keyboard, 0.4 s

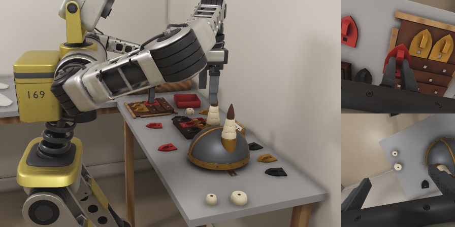R 104 317 967, 0 100 0, -13 0 99, 110. L -74 577 1622, -2 100 -2, -31 1 95, 11. Base. Camera 651, 1 37 93, 100 -2 0

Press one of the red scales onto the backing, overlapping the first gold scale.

L> a4 f29 w17 x11
